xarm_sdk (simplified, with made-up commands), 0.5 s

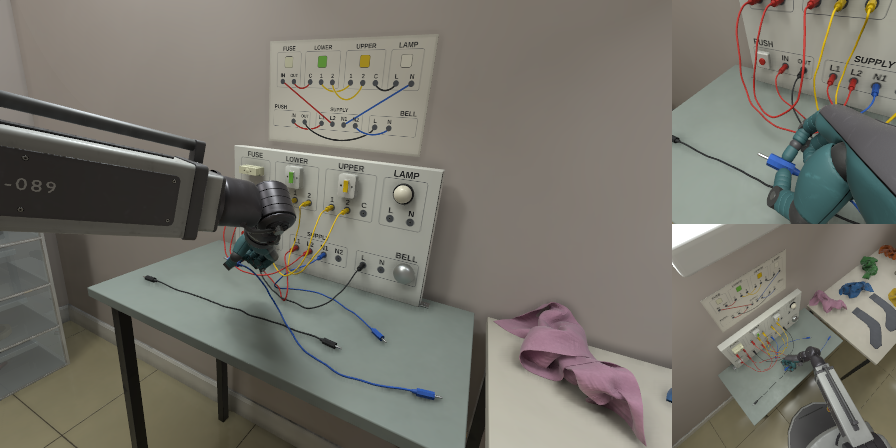R 536 119 893, -40 46 -79, 87 46 -17, 0, tips 17 36 104, 19 59 104, 7 33 71, -8 29 65, -17 31 57. Base. Camera 239 -446 1191, 70 65 -29, 70 -71 8
arm.set_servo_cartesian([536.1, 118.8, 893.4, -167.6, -36.0, 110.6])
arm.set_gripper_position(0)
arm.move_thumb(16.9, 36.2, 103.6)
arm.move_index(19.5, 58.6, 104.1)
arm.move_middle(6.7, 32.7, 71.1)
arm.move_ring(-7.7, 29.0, 64.8)
arm.move_little(-16.8, 31.0, 57.1)
base.move(0.0, 0.0, 0.0)

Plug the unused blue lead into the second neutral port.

arm.set_servo_cartesian([559.2, 62.2, 914.0, -156.9, -39.8, 84.6])
arm.move_thumb(18.5, 42.4, 101.1)
arm.move_index(20.7, 50.7, 99.7)
arm.move_middle(6.7, 32.7, 69.9)
arm.move_ring(-7.9, 29.1, 63.1)
arm.move_little(-15.9, 31.0, 58.0)
